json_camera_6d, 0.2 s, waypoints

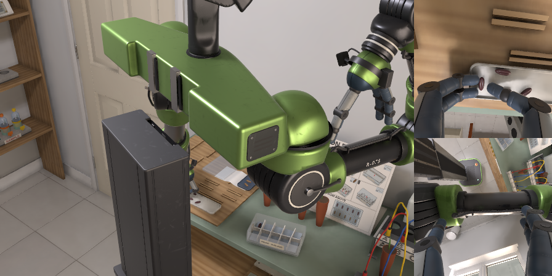R 298 -24 938, 0 85 53, 85 -28 45, 126, tips 0 -75 146, 12 74 147, -12 74 147. L -91 231 1989, 1 85 53, 80 32 -51, 12, tips 0 15 130, 12 -14 131, -12 -14 131. Base. Camera 2128, 0 -84 -54
{"right": {"position": [0.298, -0.024, 0.938], "rotation": [-0.529, -0.452, 0.718, 0.849, -0.283, 0.447], "gripper": 0.126, "thumb": [0.000, -0.075, 0.146], "index": [0.012, 0.074, 0.147], "middle": [-0.012, 0.074, 0.147]}, "left": {"position": [-0.091, 0.231, 1.989], "rotation": [0.603, -0.428, 0.673, 0.797, 0.317, -0.513], "gripper": 0.012, "thumb": [0.000, 0.015, 0.130], "index": [0.012, -0.014, 0.131], "middle": [-0.012, -0.014, 0.131]}, "base": [0.000, 0.000, 0.000]}

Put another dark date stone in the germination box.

{"right": {"position": [0.298, -0.024, 0.937], "rotation": [-0.529, -0.453, 0.718, 0.849, -0.283, 0.446], "gripper": 0.126, "thumb": [0.000, -0.075, 0.146], "index": [0.012, 0.074, 0.147], "middle": [-0.012, 0.074, 0.147]}, "left": {"position": [-0.083, 0.239, 1.987], "rotation": [0.592, -0.433, 0.680, 0.806, 0.318, -0.499], "gripper": 0.012, "thumb": [0.000, 0.015, 0.130], "index": [0.012, -0.014, 0.131], "middle": [-0.012, -0.014, 0.131]}, "base": [0.000, 0.000, 0.000]}
